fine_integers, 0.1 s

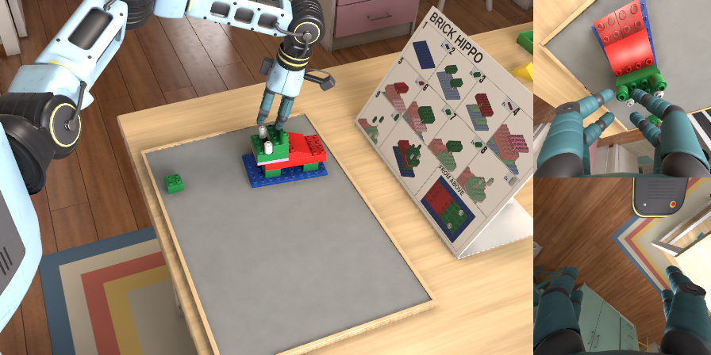R 413 -322 347, 0 0 -100, 0 100 0, 112, tips 19 -66 131, 19 66 131, -19 66 131, -19 -66 131. L 271 629 127, -26 -5 -97, 18 -98 0, 21, tips 19 19 131, 19 -19 130, -19 -19 131, -19 19 131. Base. Camera 584 -305 913, -23 68 -70, 94 33 0
41257,-32184,34679,-19,31386,11,11170,1857,-6585,13116,1857,6569,13122,-1857,6569,13122,-1857,-6569,13122,27095,62891,12695,30788,2808,-4091,2128,1902,1873,13077,1857,-1875,13043,-1857,-1856,13071,-1857,1897,13109,0,0,0

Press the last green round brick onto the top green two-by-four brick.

41266,-32216,34656,-19,31388,10,11170,1857,-6583,13117,1857,6567,13123,-1857,6567,13123,-1857,-6567,13123,27076,62897,12706,30798,2814,-4094,1690,1902,1473,13077,1857,-1575,13143,-1857,-1456,13071,-1857,1397,13109,-7,-2,-2
